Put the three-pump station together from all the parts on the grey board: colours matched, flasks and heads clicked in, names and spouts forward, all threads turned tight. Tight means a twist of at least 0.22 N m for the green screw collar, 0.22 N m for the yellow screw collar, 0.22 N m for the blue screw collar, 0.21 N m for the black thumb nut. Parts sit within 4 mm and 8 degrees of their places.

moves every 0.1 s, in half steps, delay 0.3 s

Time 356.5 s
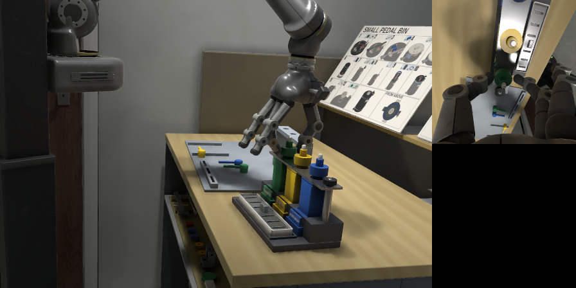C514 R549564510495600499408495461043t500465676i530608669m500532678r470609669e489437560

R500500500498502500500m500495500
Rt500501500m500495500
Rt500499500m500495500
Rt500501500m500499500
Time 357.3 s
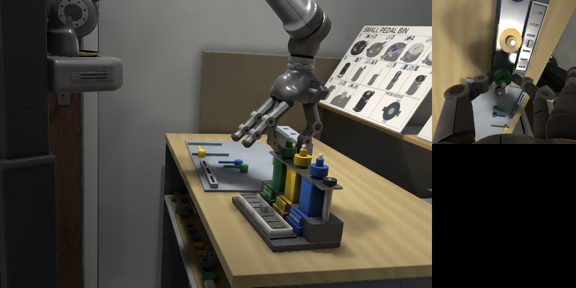C514 R549564510495600498408495462033t500469676i530624658m500525678r470623659e489438561

R500498500500526500500t500522492i500492506m500468486r500495504
R500498500500534500500i500492505r500495503
R500498500500532500500i500492505r500494504
R500498500500526500500i500492505r500495503
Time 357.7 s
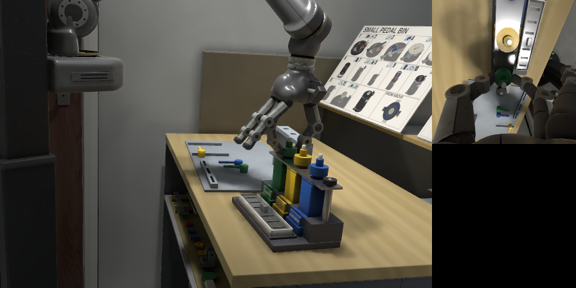C514 R549564510495600499404495473030t500471675i530614665m500524678r470612667e489439562

R500498500500518500500i500492505r500494504e502498498
Ri500492505r500495503
Ri500491504
hold
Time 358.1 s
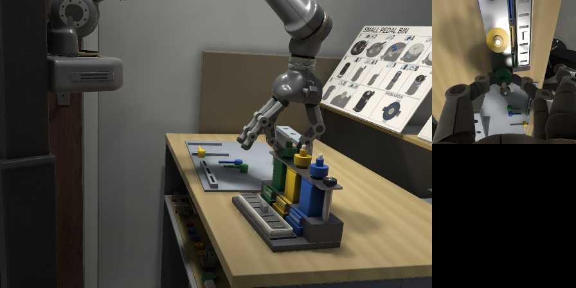C514 R549564510495600499401494491030t500471675i530604672m500524678r470606671e490439563

hold
Ri500499501r500498501
hold
hold
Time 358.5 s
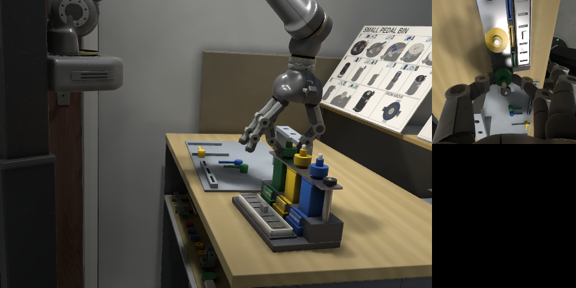C514 R549564510495600500401495491030t500471675i530595676m500524678r470602674e490439563

hold
Rt500511497m500483495
Rt500501500m500499500
Rt500498500m500501500
R500498500t500497500m500502500
Rt500497499m500503499
Rt500495500i500509496m500506500r500507496
Rt500497500i500517491m500505500r500514491
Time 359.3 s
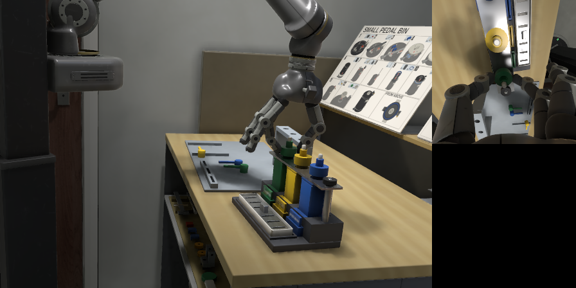C514 R549564510495600500400495492036t500468676i530595676m500527678r470601674e490439563

Rt500499500i500521487r500518488
Ri500518487r500515489
Ri500512491r500510492
R498490500i500508493r500505495
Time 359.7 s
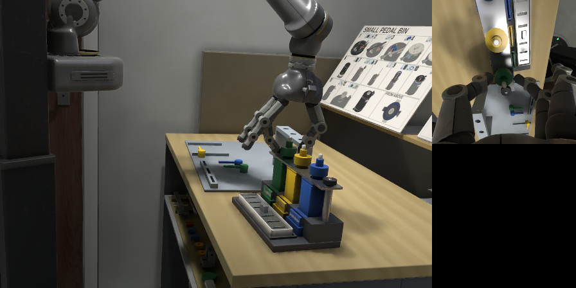C514 R549563510495600500400495493044t500465675i530610668m500532678r470614666e490439563

R498472500r500503497
R493462522502490498500i500502498r500503497
R482466559502474498500i500503497
R473486590500460500500i500503497
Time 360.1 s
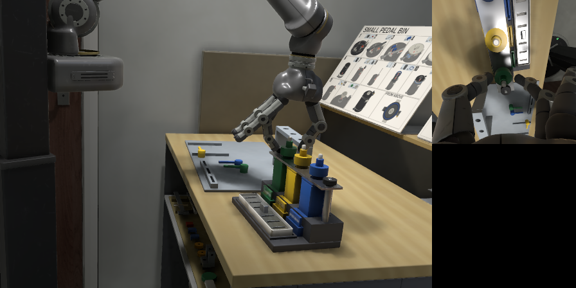C514 R549561510495600500400495493044t500465675i530621660m500533678r470621661e489438563

R468510607500452500500i500505496r500505496
R467528610500448500500i500503497
R466536608500448500500r500502498
R466538608502450500500i500505496
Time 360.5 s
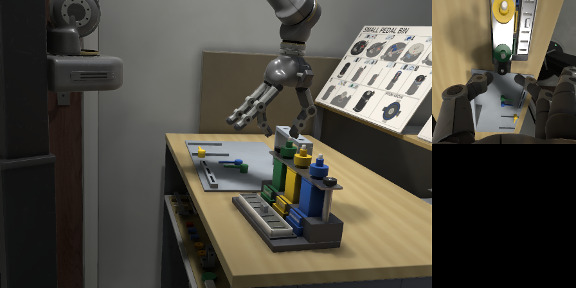C514 R544558528496600499406496466044t500465675i530620661m500533678r470622659e480429570

R467538610502450500500i500505496
R466540608500450498500
R468546605500452498500i500503497
R472548594500458500500
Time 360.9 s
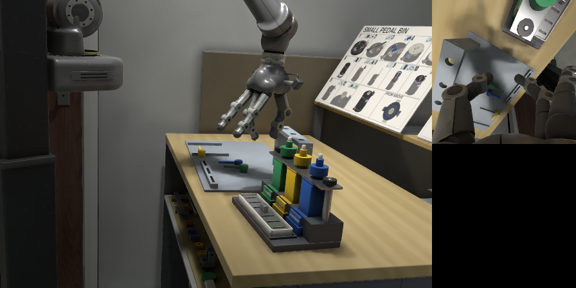C514 R536566551497600498427497432044t500465675i530622660m500533678r470624657e473427578

R476552577500464500500
R483548553500476500500
R491538526502488500500
R498524509502496500500
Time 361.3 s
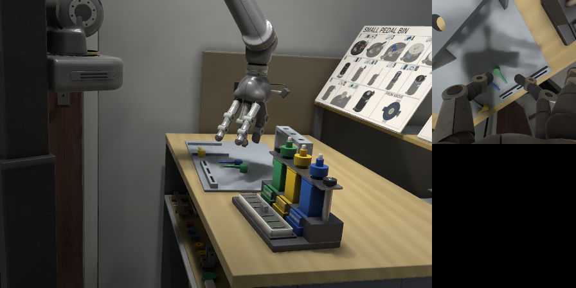C514 R530577572499600497453496412044t500465675i530625657m500533678r470624657e472429586

R500514500
hold
hold
hold
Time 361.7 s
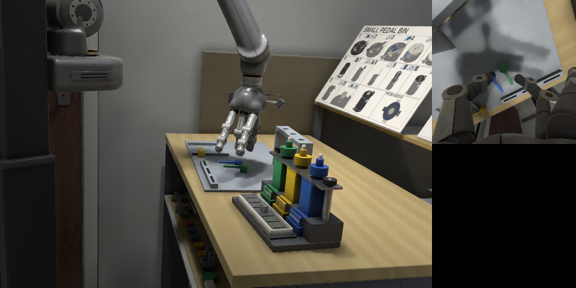C514 R529583576499600497458497409044t500465675i530625657m500533678r470624657e474432587

hold
hold
R500514500t500499501m500499500
R500528498t500504499i500498502m500492498r500498501
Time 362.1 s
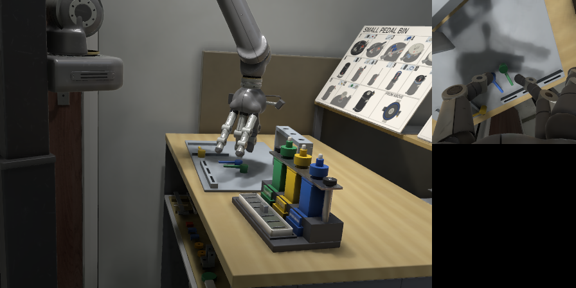C514 R529583576499600497458497409044t500465675i530625657m500533678r470624657e474432587

R500540498t500502500i500500501m500498500r500500499e523524495
R500542500t500506499i500497502m500491498r500498501e525526494
R498534500t500500501i500500499m500503501r500502499e520522498
R500522502i500502498m500503501r500501500
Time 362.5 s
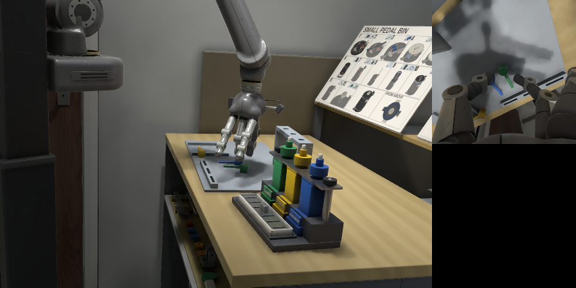C514 R529588575499600497458497409038t500467675i530624657m500528677r470623658e478436587

R500512500i500503497r500501499
R500506500t500499500
Ri500503497
Ri500503497
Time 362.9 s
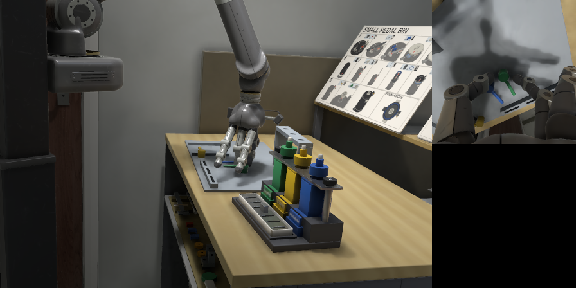C514 R529594575499600497458497409040t500467676i530620661m500530678r470624657e481439587

Ri500506495
hold
Rt500504500m500495500
Rt500505500
Rt500505500m500495500
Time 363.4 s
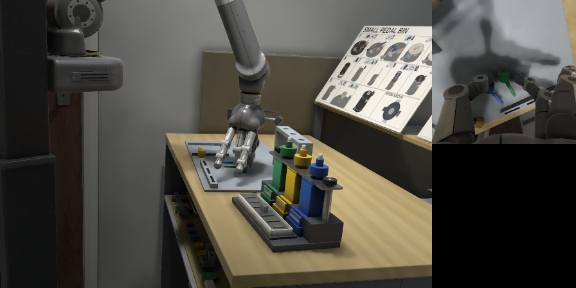C514 R529594575499600497458497409040t500467676i530620661m500530678r470624657e481440587

Rt500505500m500495500
Rt500505500m500495500
Rt500505500m500495500
Rt500505500m500495500
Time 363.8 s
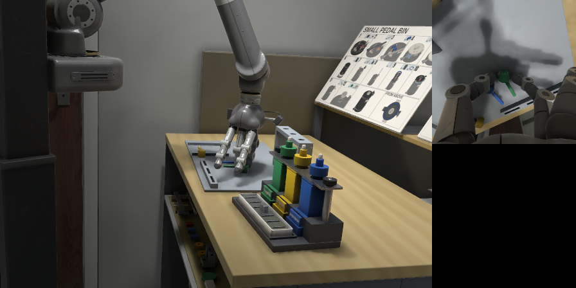C514 R529594575499600497458497409031t500471676i530624657m500525678r470625657e481440587

Rt500501500m500499500
Rt500504498i500499501m500493497r500498502
Rt500508497i500495504m500487495r500496504
Rt500510496i500491507m500483493r500493506
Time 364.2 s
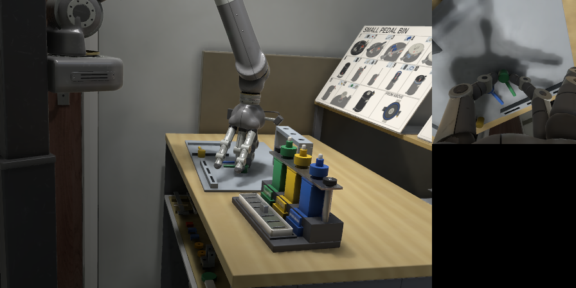C514 R529594576499600497458497409022t500475676i530624657m500521679r470625657e481440587

Ri500492506m500484494r500492506
Rt500510496i500492506r500492506
Rt500510497i500492505r500492506
Ri500492505r500492505
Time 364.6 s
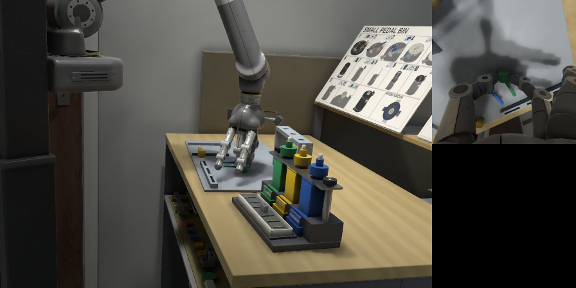C514 R529594575499600497458497409020t500476675i530616664m500520678r470618662e481440587

R500496500i500492505r500492505
R500482498i500492505r500492505
R501462494i500492505r500492505
R507438476500498500500i500492504r500492504
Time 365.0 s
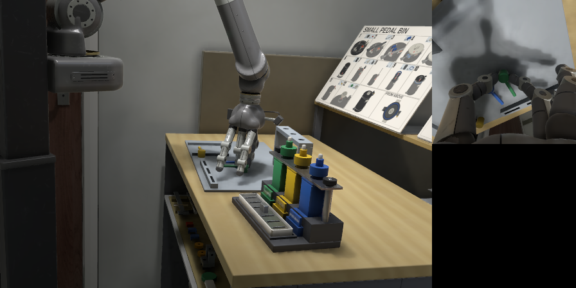C514 R529594575499600497458497409020t500476675i530607670m500520678r470608669e481439587

R514422454500496500500r500492504
R522420432500494500500
R525424419500494502500i500497501r500496502
R527430410500494502500
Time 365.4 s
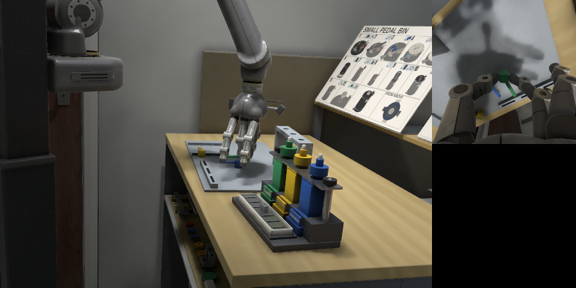C514 R531582570500600497459497409020t500476675i530597675m500520678r470598674e475431583

R529432408498492500500
R529434408498492500500
R529436408500494502500
R529436408500494502500
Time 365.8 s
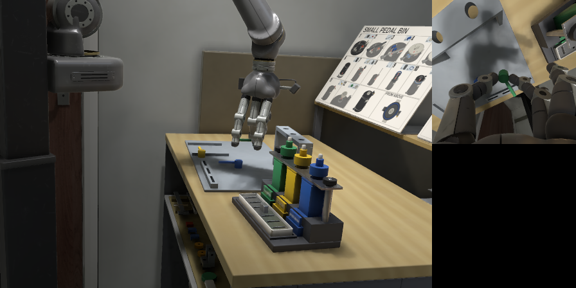C514 R536566551500600497464497407020t500476675i530595676m500520678r470595676e472424572

R530438405500492500500
R530440403500492500500
R530448405498492500500
R526474414498494500500
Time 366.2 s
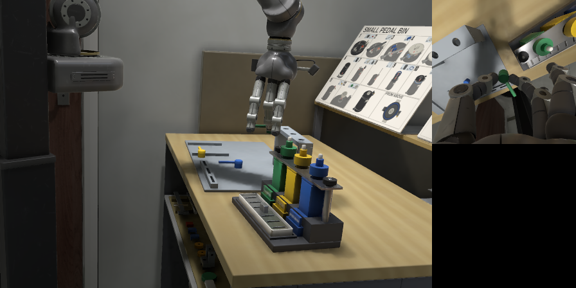C514 R543551531499600497469497405020t500476675i530594676m500520678r470595676e472421562

R521502430500496500500
R513520458500496500500
R505524485e515512486
R500518500e507504492
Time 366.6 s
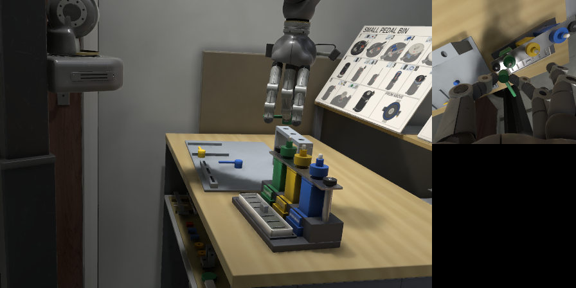C514 R549545512499600497474497404020t500476675i530594676m500520678r470595676e476423553

R498510502
hold
hold
hold
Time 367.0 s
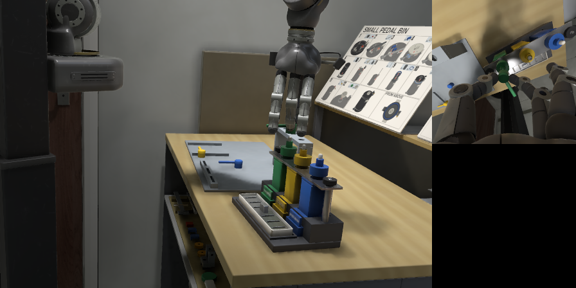C514 R549549510499600497475497403020t500476675i530594676m500520678r470595676e478425551

hold
R502504500503500503500t500513496i500502499m500481493r500501499
R502506500503500505500t500521492i500503499m500469486r500503498
R502508500503500503500t500525489i500502499m500463481r500502499
R500506498t500526488i500500501m500462480
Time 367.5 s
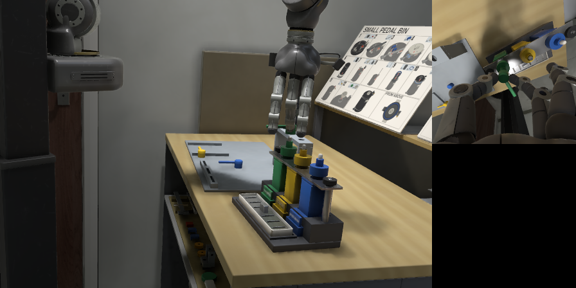C514 R549550510498600498475497403020t500477675i530595676m500520678r470595676e479425551

R498504498i500498501r500499501
R500506500r500498501
R500508502
R500506500
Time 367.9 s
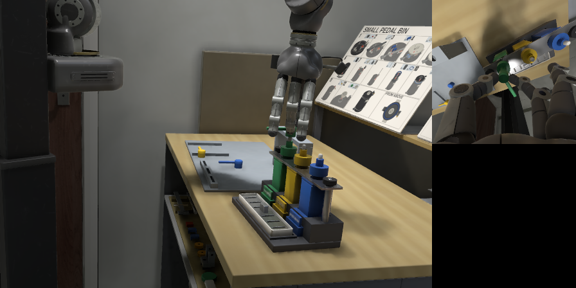C514 R549551510497600499475498403018t500477675i530596676m500519677r470597675e480426550

R500508500
R500510500
R500510500
hold
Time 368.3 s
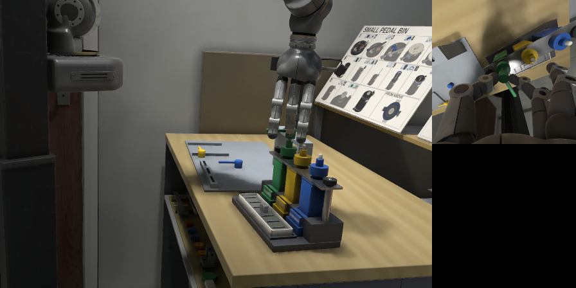C514 R550552510497600499475498403018t500478675i530595676m500519677r470595676e481427550

hold
R498516500
R498526500
R498530500
R500530500
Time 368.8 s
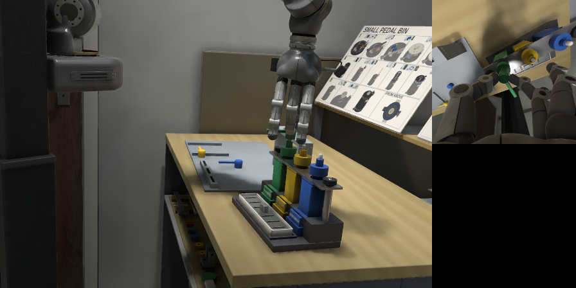C514 R550552510497600499475498403018t500478675i530595676m500519677r470595676e481427550

R498526500
R498518500
R498512500
R498504500
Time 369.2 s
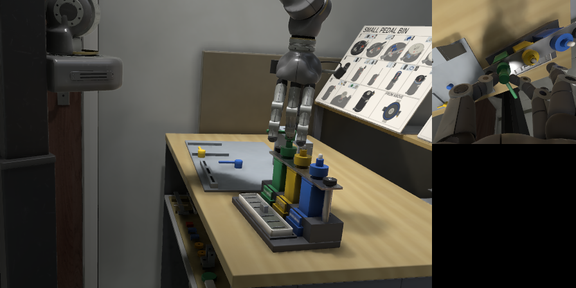C514 R550554510498600499475498403018t500479674i530595676m500520677r470595676e482428550

R498502500
hold
hold
R500500500
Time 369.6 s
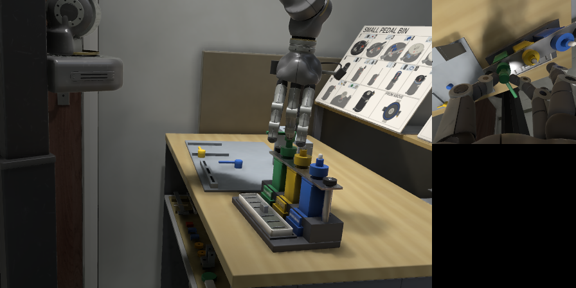C514 R550554510497600499475498403018t500478674i530595676m500520677r470595676e481428550

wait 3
R500502500t500515495m500475490
R500504500t500503499m500495499
Rt500499500m500501500
Rt500498500m500502500
Rt500497500m500503500
Rt500495500i500505497m500505500r500505497
Rt500494500i500516491m500505500r500516492
R498500500t500496501i500517491r500517491
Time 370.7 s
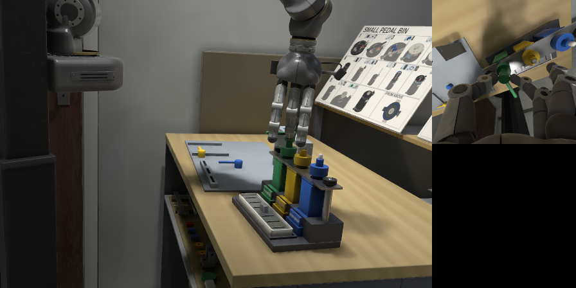C514 R550554510497600499475498403024t500475675i530595676m500523678r470595676e482428550

R498498500t500495501i500516490m500504500r500519488
R500482500i500514490m500504500r500514490
R497464507i500511491r500510492
R489458535500496500500i500508494r500505495
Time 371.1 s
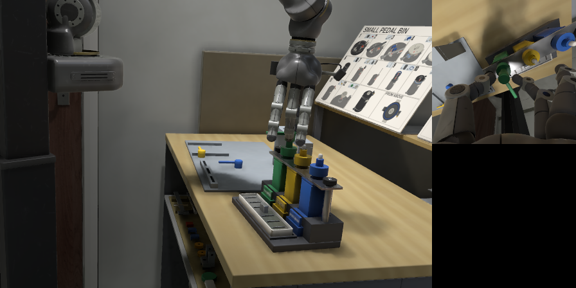C514 R549554510497600499475498403035t500470676i530612667m500528678r470614666e482428550

R478464568500490500500r500503497
R470482595500486500500t500499500i500502498r500504496
R466504606500484498500r500503497
R467518610500482498500r500503497
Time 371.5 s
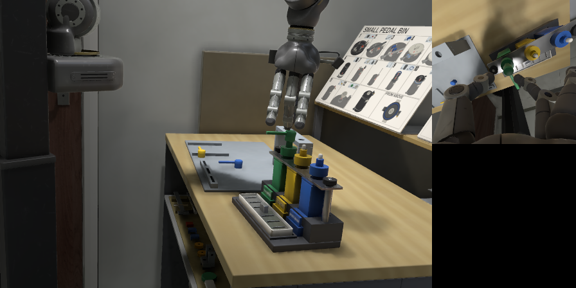C514 R547546517497600499479498402040t500468676i530624657m500531678r470620661e475422554

R467522610500484500500
R464524608500484500500r500503497
R466524608500484500500
R466526608500484500500r500503497
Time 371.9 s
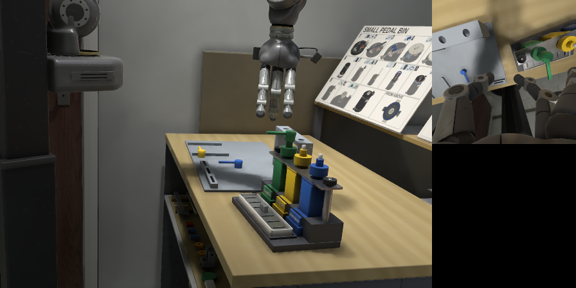C514 R540549541499600498491498400041t500467676i530624657m500531678r470619662e467417563

R466530606500484498500r500506494
R467538603500484498500
R468550597500484500500
R473570582500488500500
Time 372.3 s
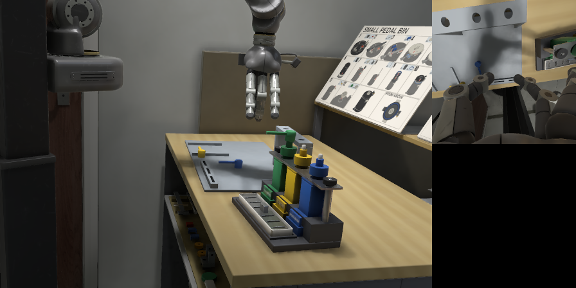C514 R532555565500600497503497400041t500467676i530624657m500531678r470618663e462416572

R480582568500490498500
R487584544
R493576524502496500500e540540516
R497556507502498500500e535530502
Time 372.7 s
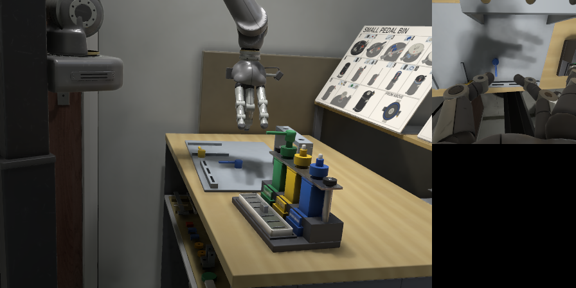C514 R526569583501600496513496401041t500467676i530624657m500531678r470619662e465422583

R500534500e522518499
R500518500
R498508500
R500502498
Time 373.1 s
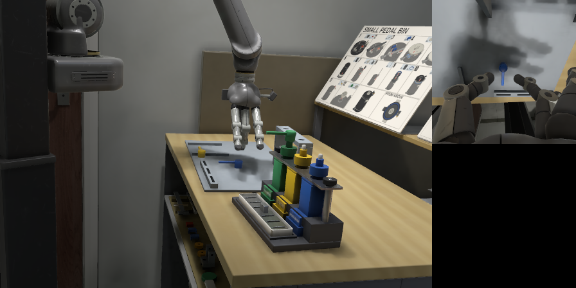C514 R525582586501600496515496401041t500467676i530624657m500531678r470619662e472429586

hold
hold
hold
R500514500500498500500
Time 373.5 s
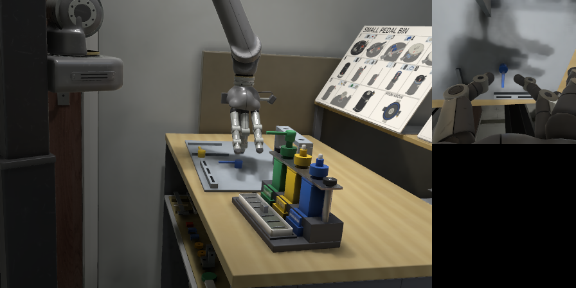C514 R525583586501600497515497401041t500467676i530624657m500531678r470619662e473430585

R500528500
R502538500500498500500
R500542500
R500534498
R500522500
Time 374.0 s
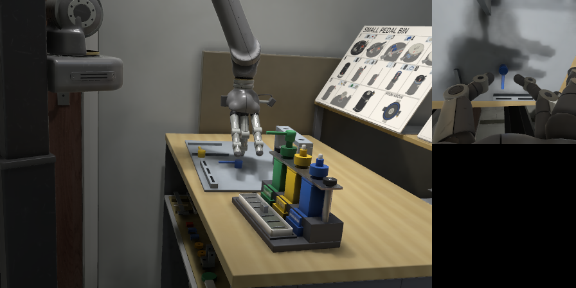C514 R525586586501600497516497401041t500467676i530624657m500531678r470619662e475432586

R500512500
R500506500
hold
hold
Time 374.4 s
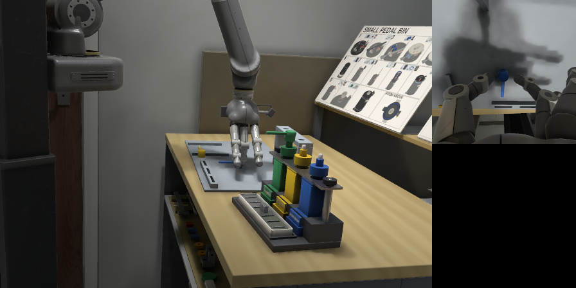C514 R525594586501600497516497401041t500467676i530624657m500531678r470619662e479437587

hold
Rt500505500m500495500
hold
Rt500505500
Rt500505500m500495500
Rt500505500
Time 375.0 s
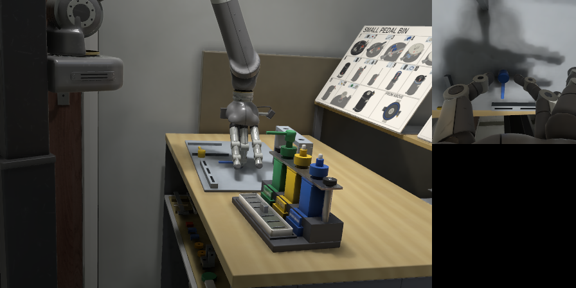C514 R525594586501600497516497401036t500469676i530624657m500529678r470619662e479437587

Rt500505500m500496500
Rt500505500m500495500
Rt500505500
Rt500503499i500499501m500495498r500505495
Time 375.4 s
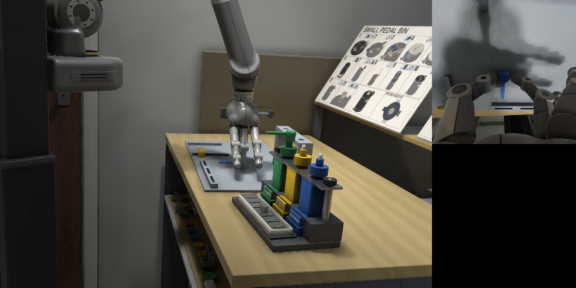C514 R525594586501600497516497401025t500475676i530624657m500524678r470619662e479437587

Rt500506497i500495505m500489496r500502499
Rt500509496i500493506m500484494r500497502
Ri500493506r500494505
Rt500510497i500492506m500484495r500492506
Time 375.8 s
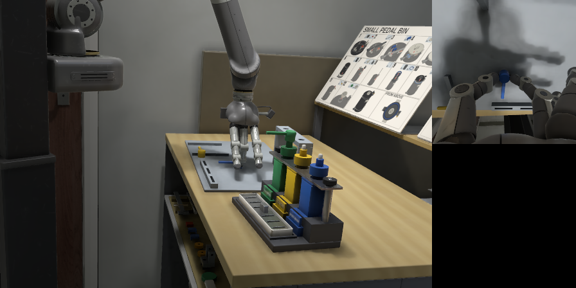C514 R525594586501600497516497401021t500477676i530623658m500522678r470619662e479437587

Ri500492506r500492506
Ri500492506r500493505
Ri500492505r500495503
Ri500492505r500498501
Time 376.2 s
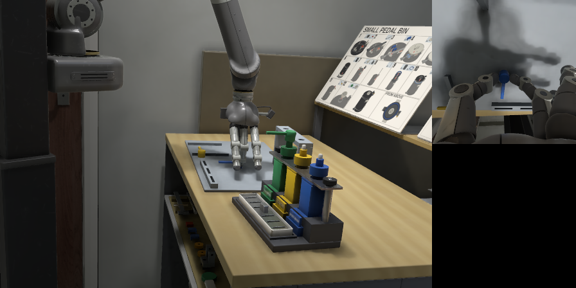C514 R525594586501600497516497401020t500477675i530614666m500521678r470611668e479437587

R500488500r500499501
R500470500i500494503r500497502
R499442496
R502412491i500496502r500499500
